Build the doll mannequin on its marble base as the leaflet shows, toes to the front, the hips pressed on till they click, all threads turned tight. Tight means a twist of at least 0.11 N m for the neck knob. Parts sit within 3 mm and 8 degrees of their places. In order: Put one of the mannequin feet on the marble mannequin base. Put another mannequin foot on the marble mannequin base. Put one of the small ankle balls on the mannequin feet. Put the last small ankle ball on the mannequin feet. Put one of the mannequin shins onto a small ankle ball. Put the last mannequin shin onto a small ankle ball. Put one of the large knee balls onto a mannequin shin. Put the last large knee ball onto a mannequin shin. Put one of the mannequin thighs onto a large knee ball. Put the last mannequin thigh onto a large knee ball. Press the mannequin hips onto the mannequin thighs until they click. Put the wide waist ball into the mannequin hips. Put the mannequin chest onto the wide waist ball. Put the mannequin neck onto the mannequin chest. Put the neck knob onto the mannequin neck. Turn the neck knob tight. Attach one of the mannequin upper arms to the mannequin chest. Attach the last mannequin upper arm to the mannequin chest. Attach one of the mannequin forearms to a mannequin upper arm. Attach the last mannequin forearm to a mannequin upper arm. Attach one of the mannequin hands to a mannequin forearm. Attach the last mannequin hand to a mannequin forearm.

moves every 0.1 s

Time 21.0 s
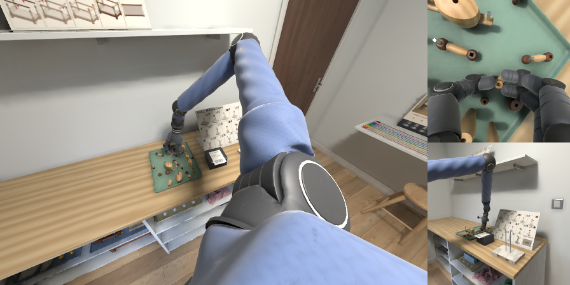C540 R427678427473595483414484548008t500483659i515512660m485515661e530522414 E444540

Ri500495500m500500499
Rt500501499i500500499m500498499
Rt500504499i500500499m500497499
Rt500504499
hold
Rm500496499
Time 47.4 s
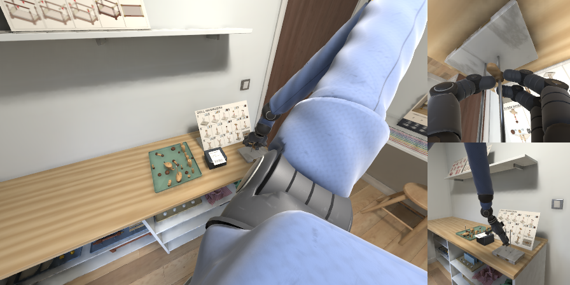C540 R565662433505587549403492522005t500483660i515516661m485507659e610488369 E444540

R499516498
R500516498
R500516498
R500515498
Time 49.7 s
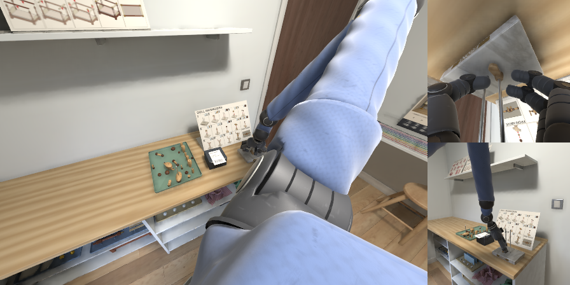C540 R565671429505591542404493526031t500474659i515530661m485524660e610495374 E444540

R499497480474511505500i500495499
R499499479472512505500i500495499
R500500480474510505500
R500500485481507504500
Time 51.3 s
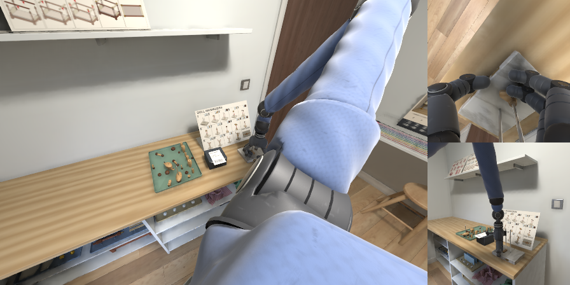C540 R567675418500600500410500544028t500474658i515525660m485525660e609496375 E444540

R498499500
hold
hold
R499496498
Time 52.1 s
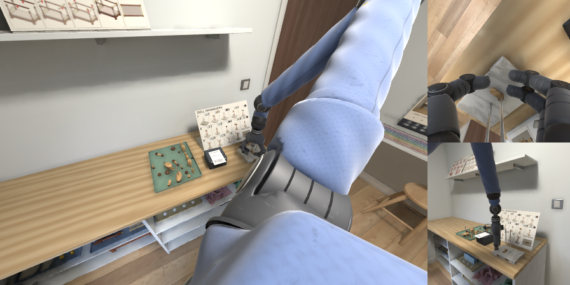C540 R557665416500600500409500542028t500474658i515525660m485525660e607490372 E444540

R449469482499494500500
R445474481499493500500
R443478480499493500500
R442481480500492500500t500495500i500504500m500505500
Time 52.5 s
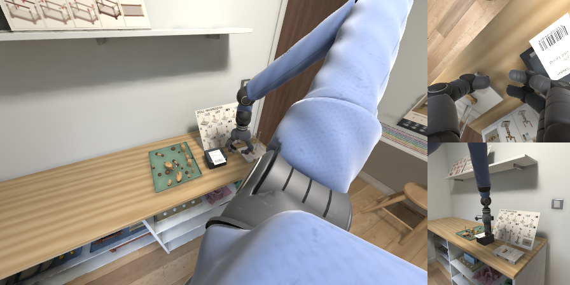C540 R534654408500600500405500532029t500474658i515525660m485525660e604488375 E444540

R441482480500491500500t500494500i500505500m500506500
R441482479499491500500e484518524
R442482479499491501500e481519525
R444482480500491501500e480521525
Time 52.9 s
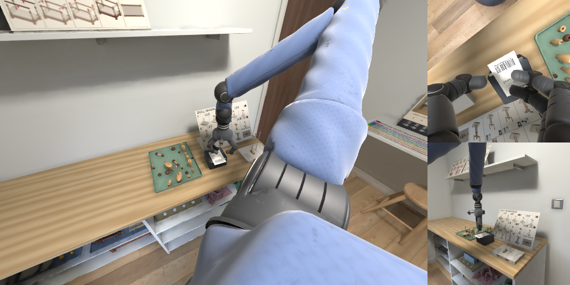C540 R508646399500600500402500518040t500468658i515530660m485530660e597496384 E444540

R454485484500493500500e481521523
R464489486499494500500e486522519
R469490488499495501500e488521516
R470490489500495501500
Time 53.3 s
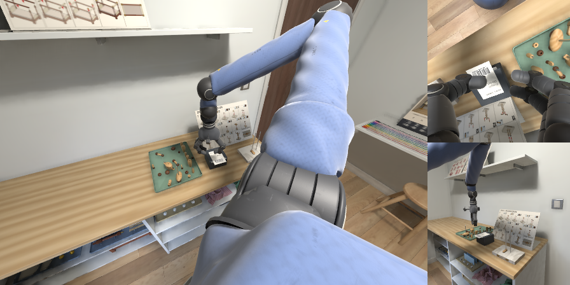C540 R492641394500600500400500510040t500468658i515530660m485531660e589504393 E444540

R469489489500495500500
R468489488500496500500
R468489488500496501500
R467490488500495501500
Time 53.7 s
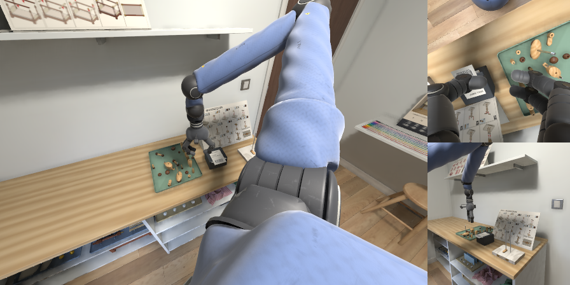C540 R478637389501600500400501503040t500468658i515530660m485531660e574499398 E444540

R464493487500495501500
R461495487499496501500
R461500487499496501500
R462511486500496501500
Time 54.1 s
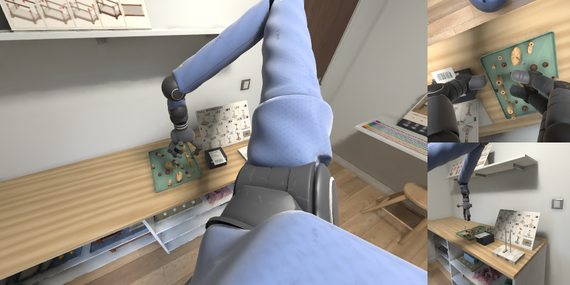C540 R461637383501600500400501496040t500468658i515530660m485531660e551490400 E444540

R464519487500496501500
R470529489500497501500
R479541492500498502500
R487544495
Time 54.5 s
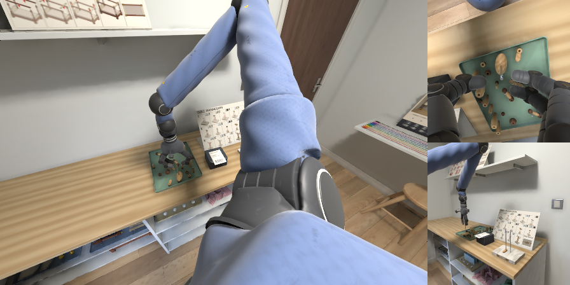C540 R450653379501600500400501492040t500468658i515530660m485531660e528493404 E444540

R495536498
R500523499
R501509500
R501500499500500501500
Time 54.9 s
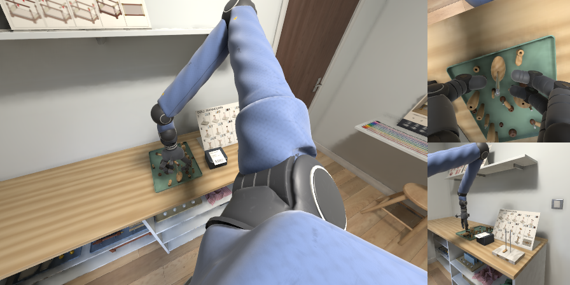C540 R448662379500600500400500492040t500468658i515530660m485531660e521500406 E444540

hold
hold
R501507499
R501516499500499500500
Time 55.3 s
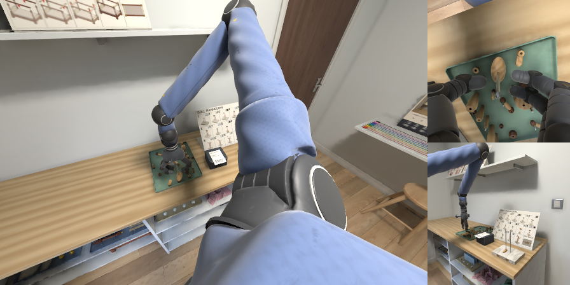C540 R449664379500600500400500491040t500468658i515530660m485531660e521501407 E444540

R500523499
R500525499500499500500
R501521499
R501514498
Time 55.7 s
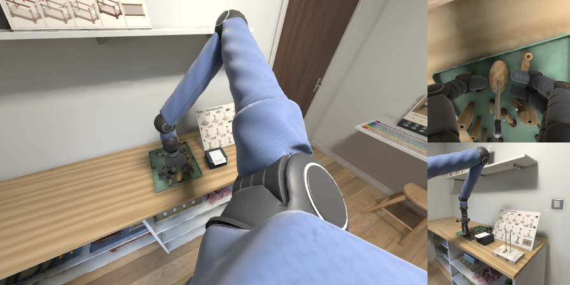C540 R449675379501600499400501490040t500468658i515530660m485531660e515507409 E444540

R501506498
R500500499
hold
Rt500506500i500495500m500496500
Rt500507500i500489500m500489500
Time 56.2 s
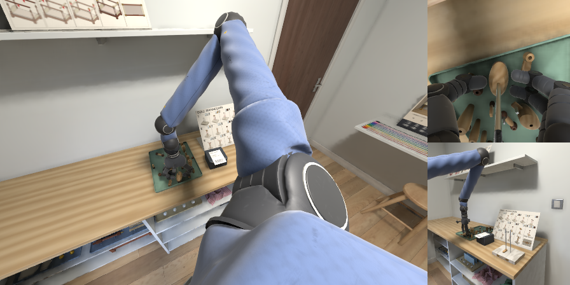C540 R449676379500600500400500490038t500469658i515529660m485530660e515508410 E444540

Ri500495500
Rt500499500i500494500m500495500
Rt500499499i500498499m500500499
Rt500502498i500496498m500498498
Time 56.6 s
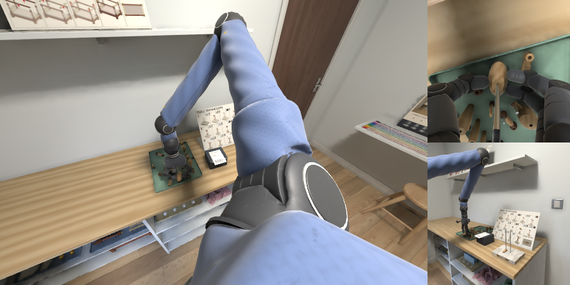C540 R449676379500600500400500490028t500472659i515523661m485523660e515508409 E444540

Rt500506497i500495497m500497498
Rt500507497m500495498
Rt500508497i500494498m500494498
hold
Ri500493498m500493498
hold
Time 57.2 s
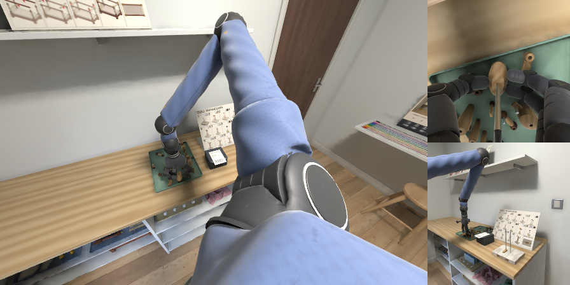C540 R449676379500600500400500490027t500472658i515522661m485522660e515508410 E444540

hold
R498489503
R494480510500502500500
R486475524500509500500
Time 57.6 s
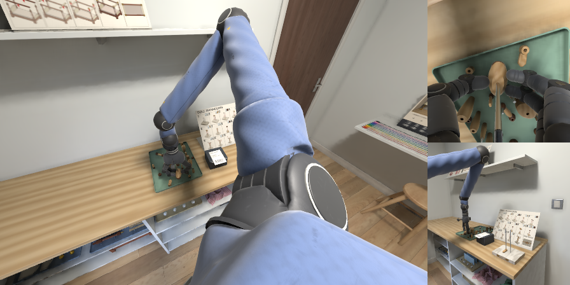C540 R447670382500600499400500493027t500472658i515522661m485522660e517506409 E444540

R479475538500516500500
R474479547500522500500
R472485551500526500500
R471489552501527500500
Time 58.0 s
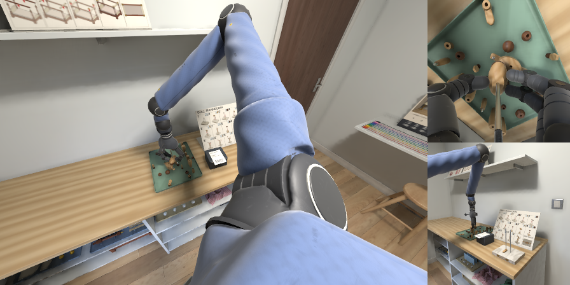C540 R435663404500600499404500528027t500472658i515522661m485522660e518504408 E444540

R472493552501526500500
R473502548501522500500
R475512543501517501500
R484519528501509501500
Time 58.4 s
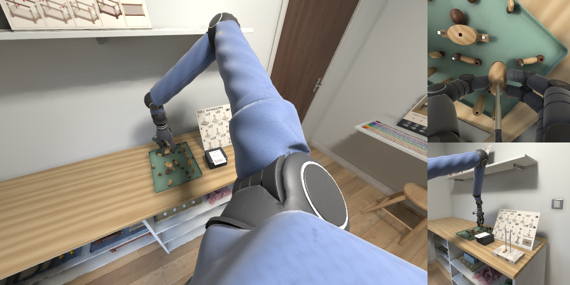C540 R424666425500600499417501556027t500472658i515522661m485522660e509509409 E444540

R493520513
R499511502
R501502498
hold
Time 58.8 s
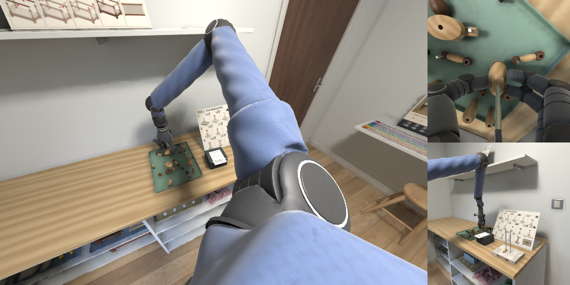C540 R423671426500600499417500556027t500472658i515522661m485522660e506513410 E444540

R500498499501500500500
R500500499
R499505499503500500500
R499509499505500500500
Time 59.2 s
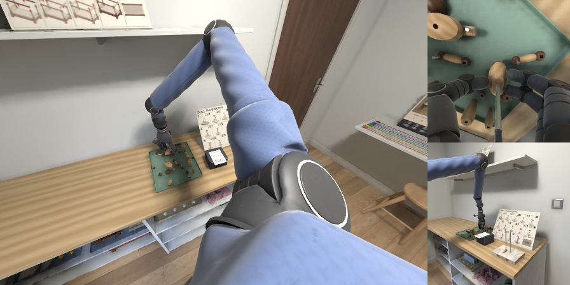C540 R422673427500600502417499556027t500472658i515522661m485522660e505513409 E444540

R499509499504500500500
R500507499t500506498i500495498m500495498
R501504499t500502499i500498499m500498499
R501500498t500499500i500501500m500501500
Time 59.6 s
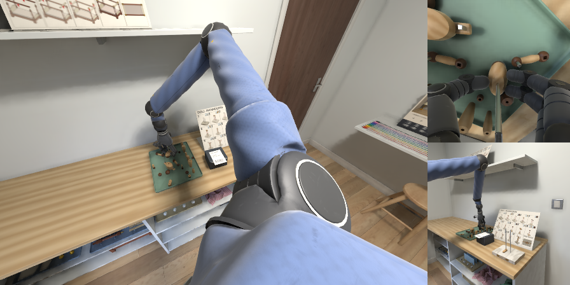C540 R422676427500600505417498556027t500472658i515522661m485522660e503515410 E444540

Rt500497500i500502500m500502500
Rt500496500i500504500m500504500
Rt500495500i500505500m500505500
Rt500497500i500508500m500507500
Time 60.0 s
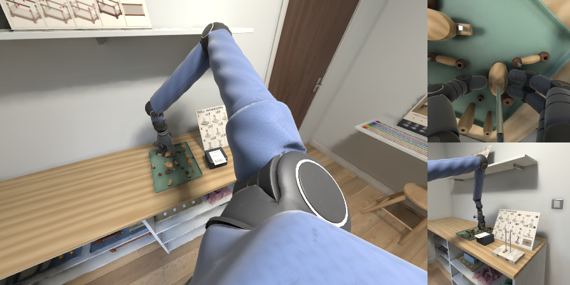C540 R422676427500600505417497556036t500468658i515527661m485527661e503515410 E444540

Rt500499500i500505499
hold
hold
hold
R500486499
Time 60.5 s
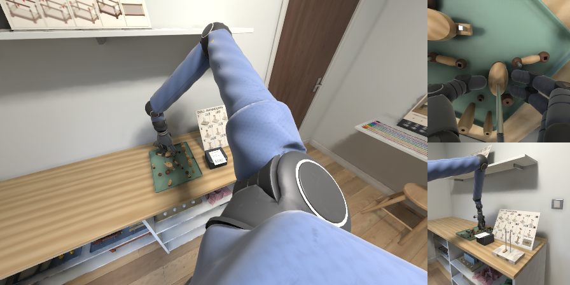C540 R422676427500600505417497556041t500467658i515531660m485531661e503515410 E444540

R499472499
R499455498
R500443497
R502441492
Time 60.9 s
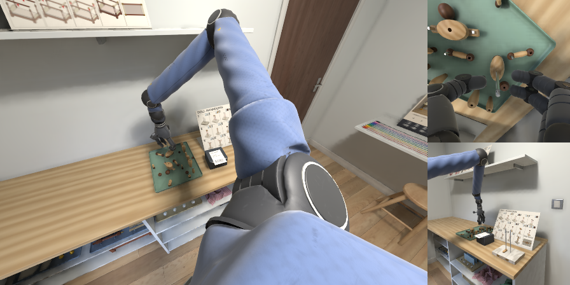C540 R422658426499600505417497556041t500468658i515531660m485531661e509505407 E444540

R504450482499498499500t500507500i500496500m500495499
R508477464498492498500i500495500m500494499
R512505448498485496500t500506500i500495500
R513521442497480495500i500495500m500495500
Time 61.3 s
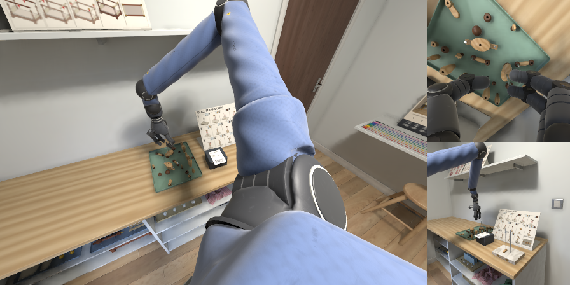C540 R425648412501600503411499546030t500474658i515526660m485526660e513497404 E444540

R513526441497477495500i500496500
R513528442497476495500t500501500
R514528442497476495500t500500499
R513528444497478495500t500501500
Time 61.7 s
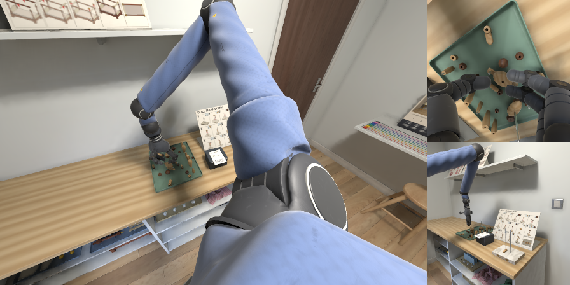C540 R432660387508600501401508511025t500475658i515523660m485523660e501498403 E444540

R512529449498481496500t500501499i500498499m500498499
R509525462499488497500t500499501i500500501m500499500e478524505
R506519476499494499500t500500501i500500501e495530511
R504510488m500501501e503521509
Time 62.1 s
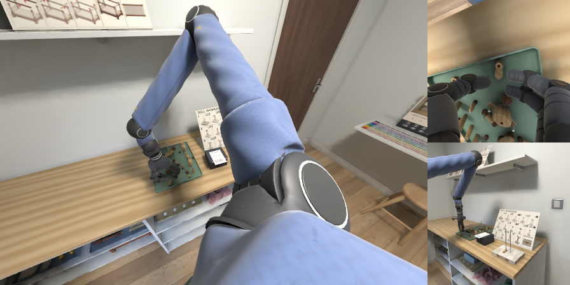C540 R436672371512599502401512491024t500475659i515522660m485522660e491506404 E444540

Rt500501500
R500498498
hold
R500500499
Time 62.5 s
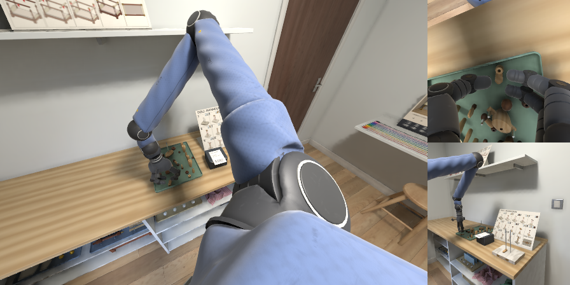C540 R436672369512599501401512490024t500476659i515522661m485523660e491508405 E444540

R500506500500501500500
R501513500
R501515499
R500512498
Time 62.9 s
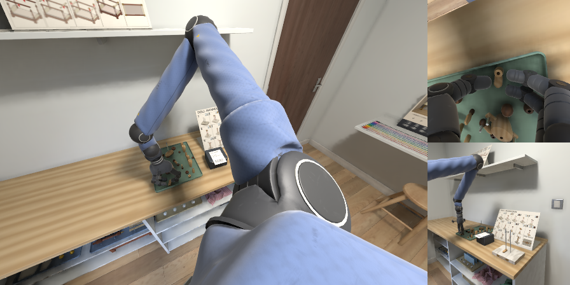C540 R436678370512599501401512491024t500476659i515522661m485523660e489511405 E444540

R500506498
hold
hold
Rt500504500i500495500m500495500
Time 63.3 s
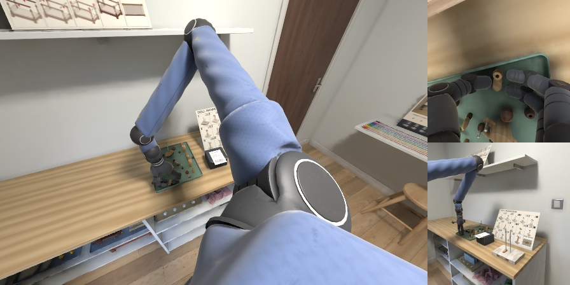C540 R436679370512599501401512491024t500476659i515522661m485523660e488513406 E444540

Rt500505500i500494500
Ri500494499m500494499
Rt500503500i500494499m500494499
Rt500503500i500494500m500495500
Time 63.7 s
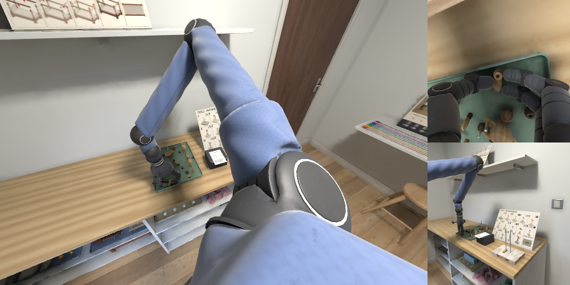C540 R436679370512599501401512491013t500481659i515516660m485516660e488513406 E444540

Rt500499500i500495500m500495500
Rt500500499i500499499m500500499
Rt500502498m500500499
hold
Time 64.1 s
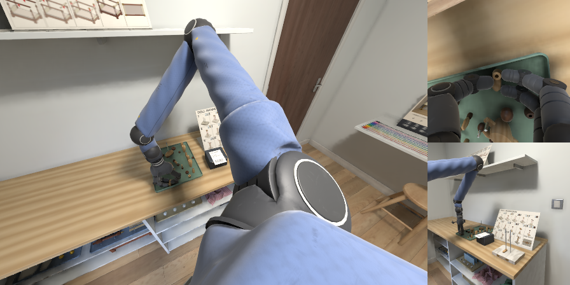C540 R436679370512599501401512491011t500480658i515514660m485515660e488513406 E444540

Rt500504499i500498499m500498500
R500499499
hold
Ri500497499m500498499
R501498500500501500500t500502499
R503491503500503500500
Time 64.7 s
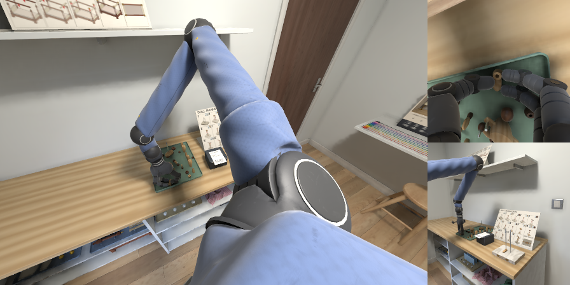C540 R436679370512599501401512492010t500481658i515514660m485515660e489512406 E444540

R508485507500507500500
R516486515500518500500
R521491523500527500500t500502499i500498499
R520496522500524500500
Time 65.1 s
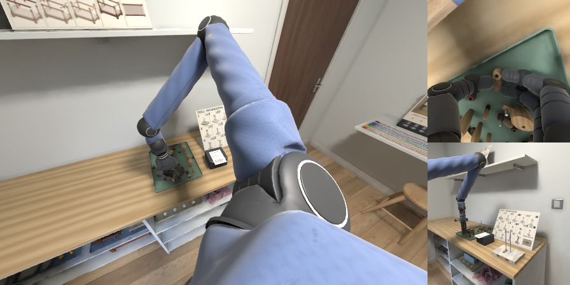C540 R442674377512599498402512517010t500481659i515514660m485514660e503511409 E444540

R515499517500517500500
R508499508501509500500
hold
R500498498
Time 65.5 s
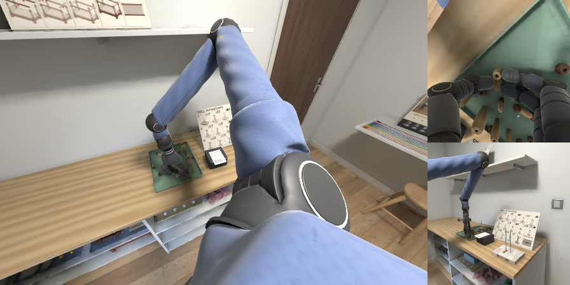C540 R446674381511599496406512533010t500481659i515514660m485514660e510512410 E444540

hold
hold
hold
hold
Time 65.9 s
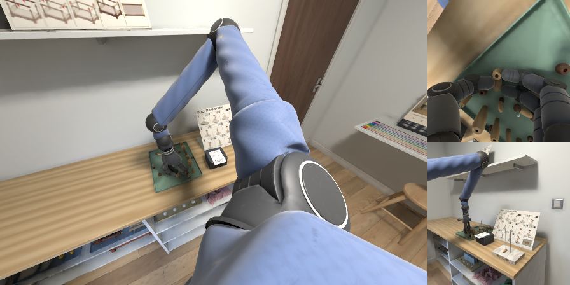C540 R446674381511599497406512532010t500481659i515514660m485514660e510512410 E444540

hold
hold
R499504499499500497500
R499510500498500494500
R498511499
